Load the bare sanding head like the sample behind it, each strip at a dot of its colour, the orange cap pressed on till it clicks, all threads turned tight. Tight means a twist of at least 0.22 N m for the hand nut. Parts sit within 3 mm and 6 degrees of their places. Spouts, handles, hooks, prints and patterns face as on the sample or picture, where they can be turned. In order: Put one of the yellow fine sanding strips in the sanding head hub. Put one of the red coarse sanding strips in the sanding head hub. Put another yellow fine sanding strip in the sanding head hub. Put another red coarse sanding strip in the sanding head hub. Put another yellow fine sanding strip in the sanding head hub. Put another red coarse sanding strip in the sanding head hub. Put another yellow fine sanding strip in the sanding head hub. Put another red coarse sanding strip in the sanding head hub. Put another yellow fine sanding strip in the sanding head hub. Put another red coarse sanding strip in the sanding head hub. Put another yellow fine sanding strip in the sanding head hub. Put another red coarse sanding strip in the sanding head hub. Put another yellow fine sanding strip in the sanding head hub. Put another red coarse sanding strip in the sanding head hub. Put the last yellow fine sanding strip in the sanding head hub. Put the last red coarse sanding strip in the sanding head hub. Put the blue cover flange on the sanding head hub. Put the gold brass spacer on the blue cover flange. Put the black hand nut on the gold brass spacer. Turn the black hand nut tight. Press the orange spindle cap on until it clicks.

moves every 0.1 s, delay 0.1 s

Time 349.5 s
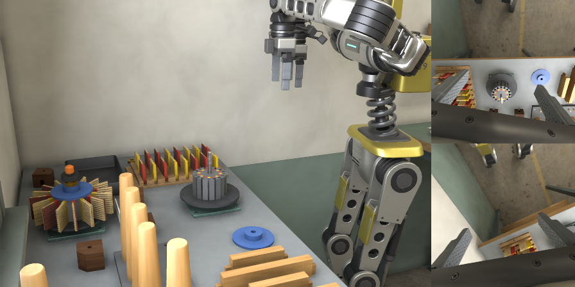C519 R564581620500600500509500400110e578486678 L544570558500600500509500400110e581523496

hold
B500500503
B500500509
B500500518
B500500527
B500500536
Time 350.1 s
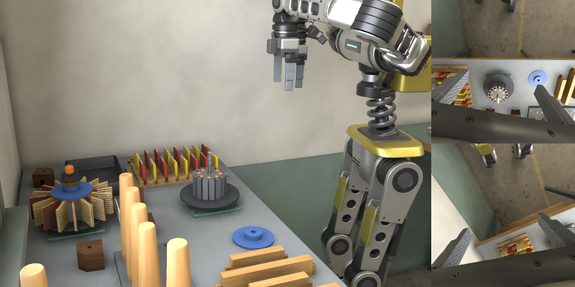C519 R563581617500600500513500401110e576486677 L546570555500600500513500401110e584523495

R500500499 L500500499 B500500544
L501500499 B500500552
B500500558
B500500564
B500500569
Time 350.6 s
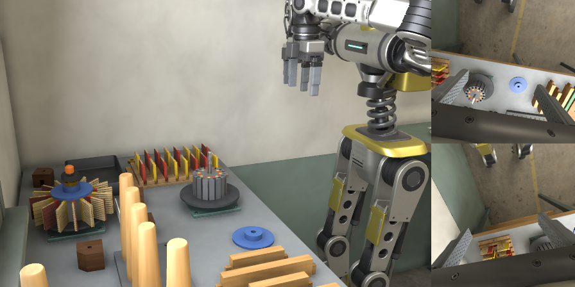C519 R563581604500600500532500405110e564486665 L558570539500600500532500405110e605523488

B500500573
B500500576
B500500579
B500500580
B500500579
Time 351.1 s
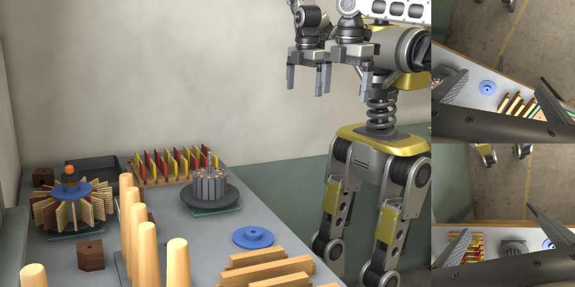C519 R567581584500600500558500419110e551486644 L581570520500600500558500419110e640523485

B500500578
L500500500 B500500576
B500500573
B500500569
B500500564
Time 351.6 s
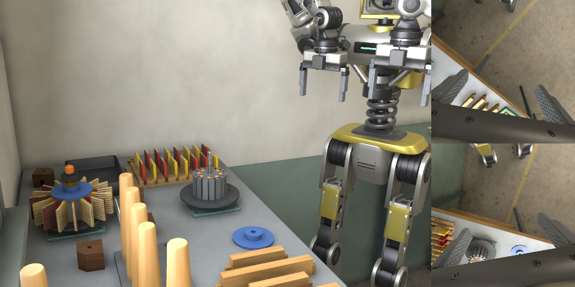C519 R577581566500600500579500439110e544486618 L609570509500600500579500439110e676523493

B500500557
B500500550
B500500543
B500500536
B500500527
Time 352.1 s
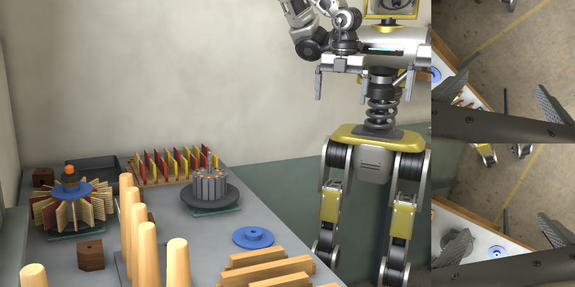C519 R586581555500600500590500456110e544486599 L629570507500600500590500456110e699523505

L499500500 B500500518
B500500509
R499500501 L499500500 B504500502
B514500499
B527500499
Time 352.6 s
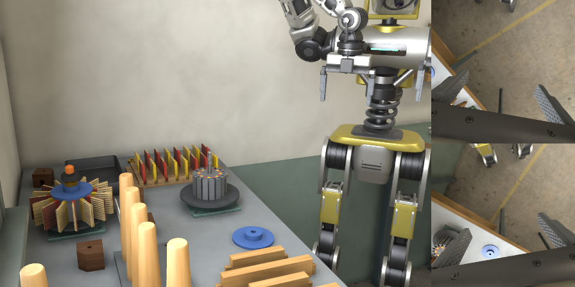C519 R588581553500600500592500460110e544486593 L633570506500600500592500460110e705523508

R499501497 B539500500
B549500500
B556500500
B560500500
B561500500
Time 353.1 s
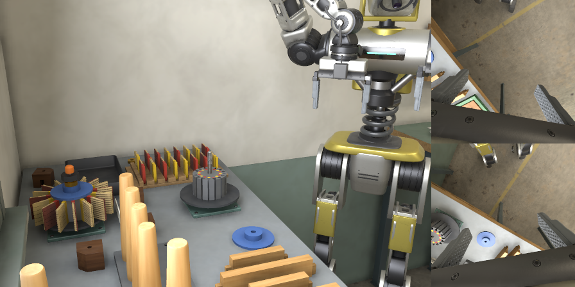C519 R578581529500600500592500460110e535486573 L623570482500600500592500460110e696523488

B558500500
B552500500
B543500500
B532500499
B519500499
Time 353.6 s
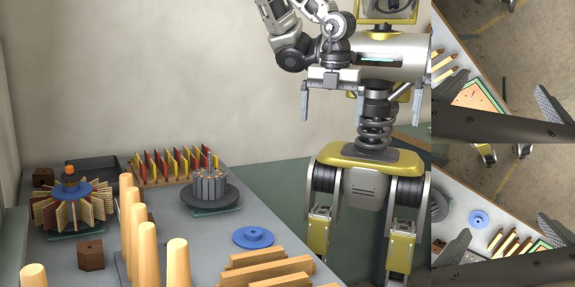C519 R566581502500600500592500460110e523486545 L611570456500600500592500460110e684523460

B507500499
B500500491
B498500475
R499500500 L499500500 B499500459
B500500447
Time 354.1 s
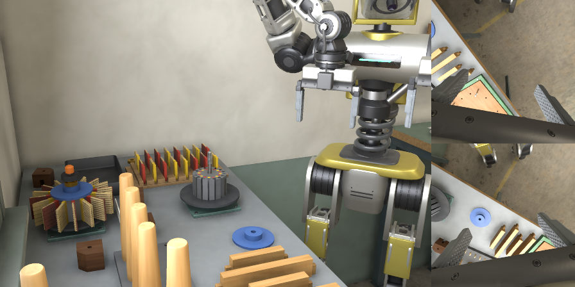C519 R563581503500600500589500455110e520486544 L605570453500600500589500455110e678523453

L498500500 B501500438
R500500501 B501500434
B501500434
B500500439
B500500448
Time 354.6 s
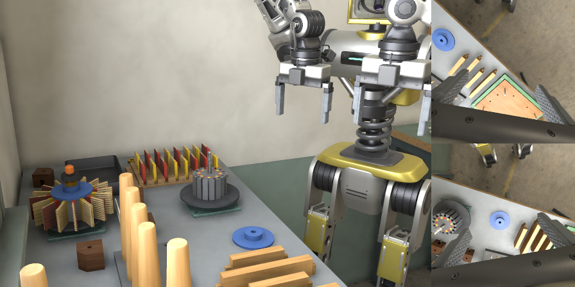C519 R551581515500600500576500435110e520486565 L580570457500600500576500435110e652523440

L501500500 B500500462
B500500477
R500500499 L501500499
hold
R501500499
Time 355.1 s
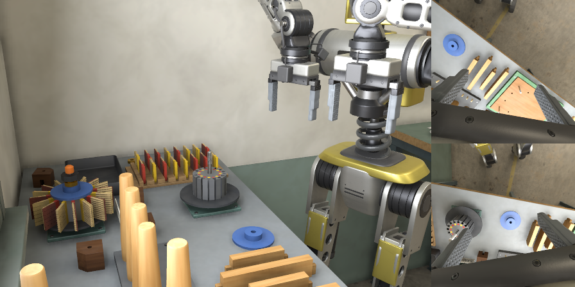C519 R547581521500600500569500428110e522486576 L571570461500600500569500428110e637523435

hold
L500500500
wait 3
R499500499499499500500
R498500497498498500500
R497499494496497500500
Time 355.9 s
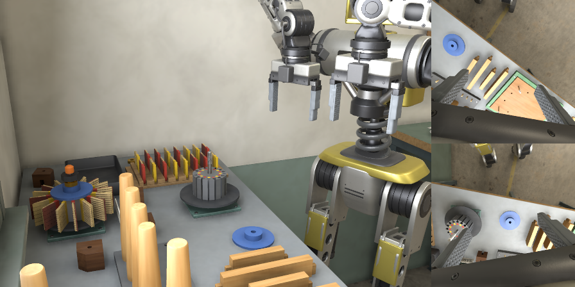C519 R547581521500600499570500428110e522486576 L571570461500600500569500428110e638523435

R496498490494495500500
R495498487493493501500
R494497484491492501500
R493495481488491501500
R492493479487489502500e488508509
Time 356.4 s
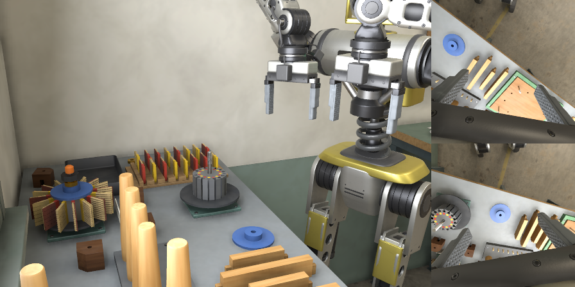C519 R545580515500599488577492437110e520488577 L571570461500600500569500428110e638523435

R491491477485487503500
R491489475484486503500
R491486474482484504500
R490483473480483505500e485512513
R490481473479483507500e484514514
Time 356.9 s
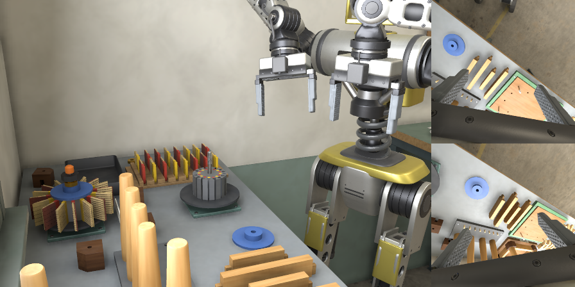C519 R540575502502591459591481463110e513492583 L571570461500600500569500428110e638524435

R490477474478482508500
R490474476477482510500
R490471479476482512500
R491469483475481514500e486520519
R491467487474481516500
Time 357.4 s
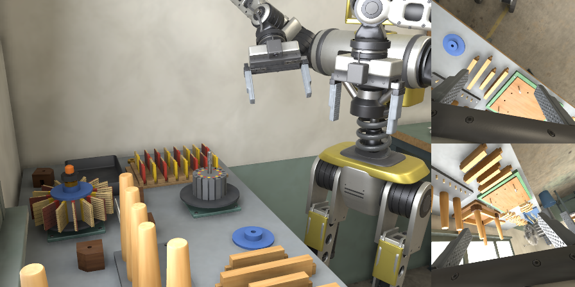C519 R535561488509567427600491504110e505500592 L571570461500600500569500428110e638523435

R491467491474481518500
R493467497474482520500
R493469503474483523500
R494472508474484525500
R495476513475485527500
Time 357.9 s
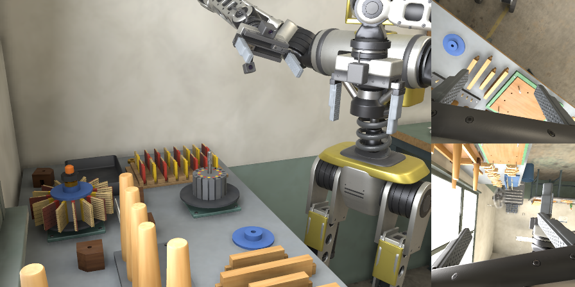C519 R531543484522530407587536533110e498513603 L571570461500600500569500428110e638523435

R496482518476485529500
R498488522477486531500e499526524
R499495524478488532500e499531524
R498503527480489533500e503529524
R499511529482489535500e506526524
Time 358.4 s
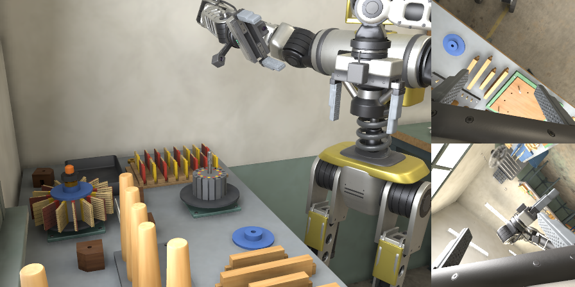C519 R529535495539504408542588522110e497528617 L571570461500600500569500428110e638523435

R499519529485490536500e508524523
R497526529487491536500e510525523
R495533530489491536500
R494538530492491536500
R492544530495492536500
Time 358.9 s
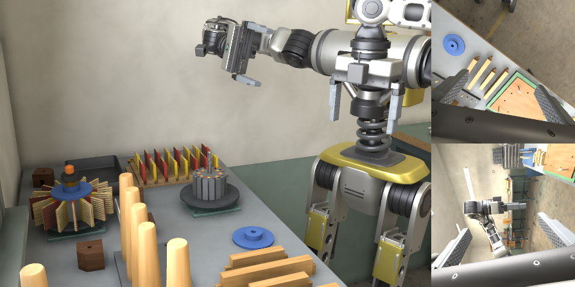C519 R527547511552510415474596495110e502542630 L571570461500600500569500428110e638524435

R489548531498492535500
R486550532501492534500
R483551534504492533500
R482552535506492531500
R480551537509492528500
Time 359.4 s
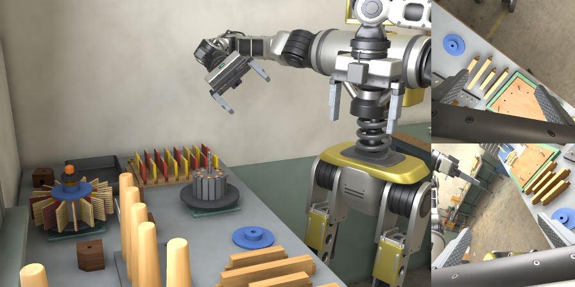C519 R520573529548542423422560483110e512554641 L571570461500600500569500428110e638524435

R479549540511493526500
R479547542512493524500
R480543544514493522500e521509511
R481539545515494520500e522510510
R483535545516494517500e520508509
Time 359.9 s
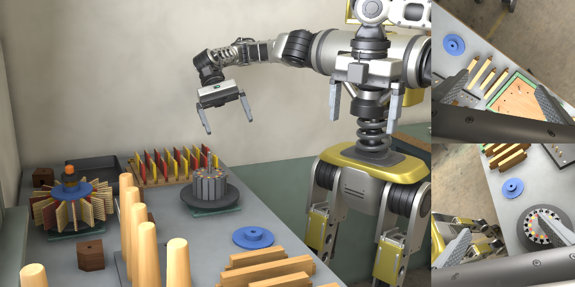C519 R509600552530575441405520478110e525561649 L571570461500600500569500428110e638523435

R485531546517495514500e519507508
R486527545516496512500e519507507
R488522543516496511500e517504506
R491518541515496509500e516503505
R493515539514497507500e515505503
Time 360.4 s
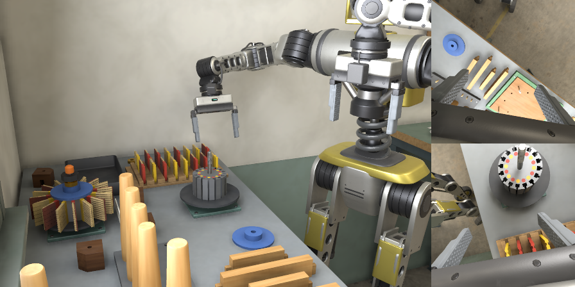C519 R501616577511594468404502472110e536565654 L571570461500600500569500428110e638523435

R495512536513497505500e513503503
R497509531512498504500e511501503
R498507527511499504500e510500503
R499506523509499503500e509501502
R499504519507499501500e506502501
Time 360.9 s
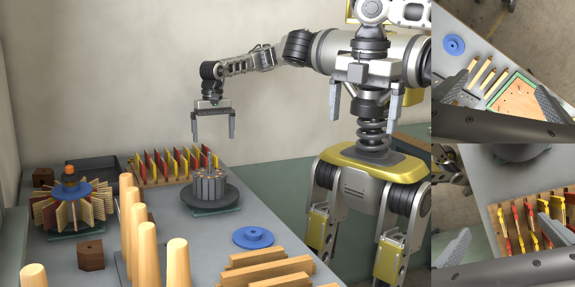C519 R498622596502600492405499467110e544566656 L571570461500600500569500428110e638523435

R499502514505499501500e505501501
R499501508503499501500e503500501
hold
hold
R500500500
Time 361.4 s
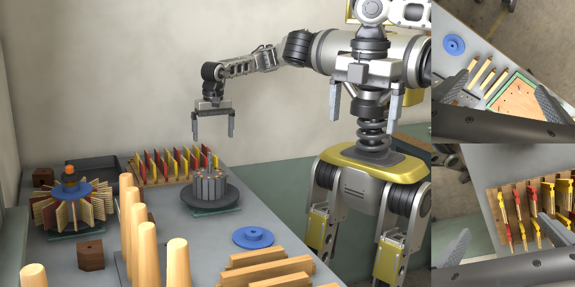C519 R498624603500600500406500466110e546567656 L571570461500600500569500428110e638524435

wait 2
R501507500500500500460
R501515500500500500460
R500519500500501500460
R500518500500501500460e498503498
R500510500500500500460
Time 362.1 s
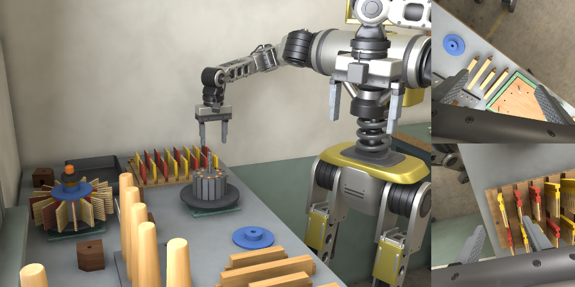C519 R498629603500600500406500466062e546566656 L571570461500600500569500428110e638524435

R500503500500499500482
hold
hold
R500507498
R499514497
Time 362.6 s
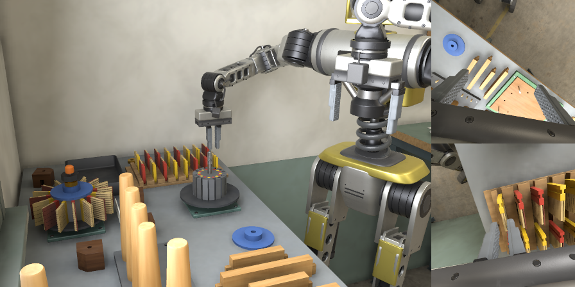C519 R498632603500600500406500466015e545567656 L571570461500600500569500428110e638523435

R499517497
R499517499
R500513500500501500500e493494500
R500508500e493492500
Re495493500
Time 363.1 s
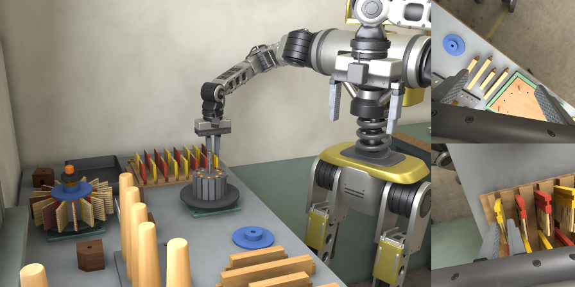C519 R497640602500600500406500466015e541566655 L571570461500600500569500428110e638524435

R500501500500500500485
Re498497500
hold
hold
R500498500
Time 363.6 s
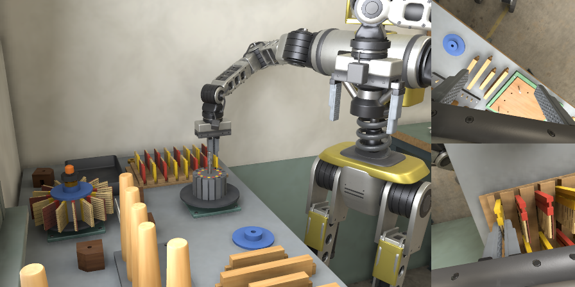C519 R497641602500600500406500466006e540563655 L571570461500600500569500428110e638523435

R500485500
R500472500500499500500
R501470498500497500500
R500472494500493500500e500499500
R499472484500483500500e489498497
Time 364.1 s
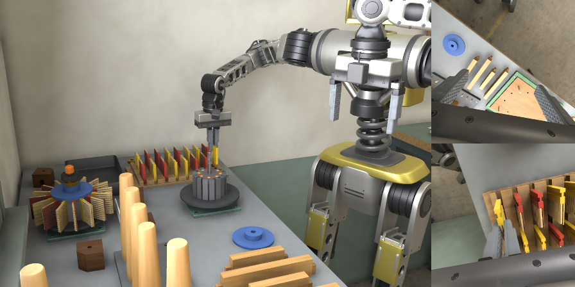C519 R498631601500600500407500464006e542562656 L571570461500600500569500428110e638523435

R499472473500473500500e476496493
R499473466500465499500e465493488
R498473463500461499500e461489486
R498475462500460500500e459487481
R499478462500460500500
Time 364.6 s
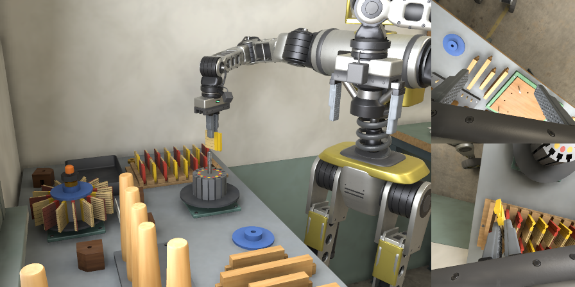C519 R497616587500600500438501422006e528558651 L571570461500600500569500428110e638523435

R499480462500460500500
R498481461499460500500
R498482461499460499500
R499484462500460499500
R498486463500460500500
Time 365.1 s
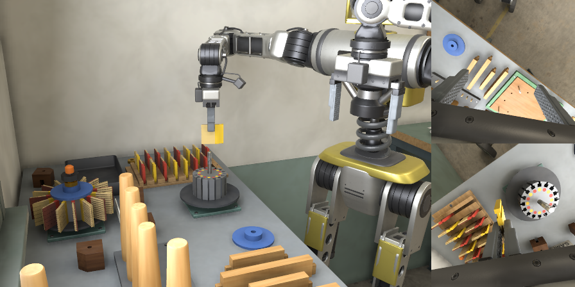C519 R497604565500600501511500401006e507549636 L571570461500600500569500428110e638523435

R498487462499460500500e477480466
R499489462499460500500
R499491462499460500500
R499496462500460500500
R498501463500460500500
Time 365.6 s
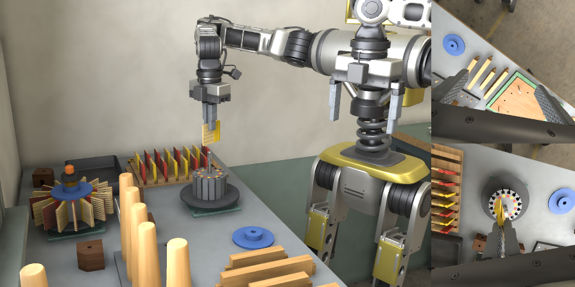C519 R496598544500600500577500437006e494539616 L571570461500600500569500428110e638523435

R498508466499464500500e490495465
R499517471499469500500e493497470
R500527482499480501500e495505479
R500534492500491500500
R499533498500497500500
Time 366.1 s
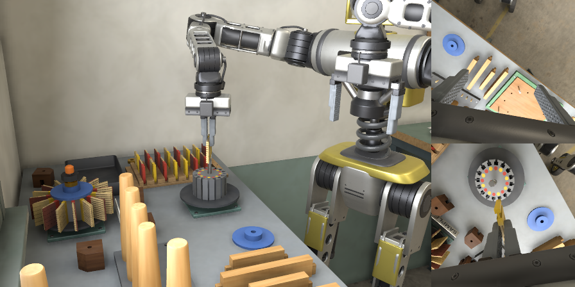C519 R496605527500600500600500492006e489537598 L571570461500600500569500428110e638524435

R499527500
R500515500
hold
hold
hold
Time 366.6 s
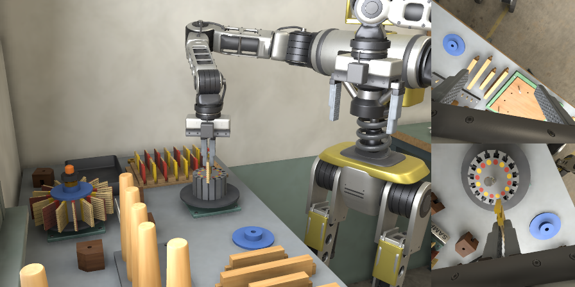C519 R496616527500600500600500495006e488542595 L571570461500600500569500428110e638523435

R499504499499499500500
R497508497
R498508498
R499506499
R500508500
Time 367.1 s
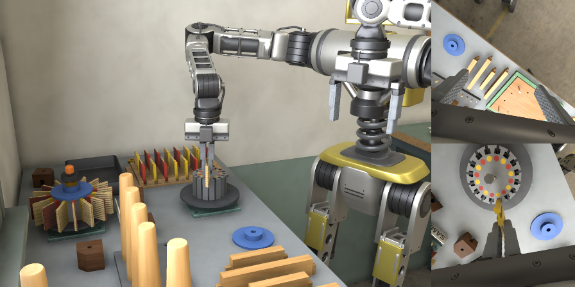C519 R495619526500600500600500496006e488543595 L571570461500600500569500428110e638523435

R500513500
R500520500
R500526500
R500525500
R500521500
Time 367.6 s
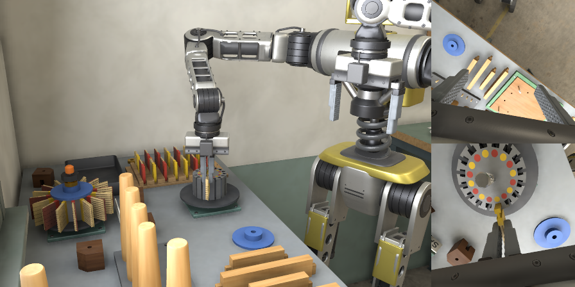C519 R495630526500600500600500496006e487547593 L571570461500600500569500428110e638523435

R500514500
R500507500
hold
R500501500
hold
hold
R500500500
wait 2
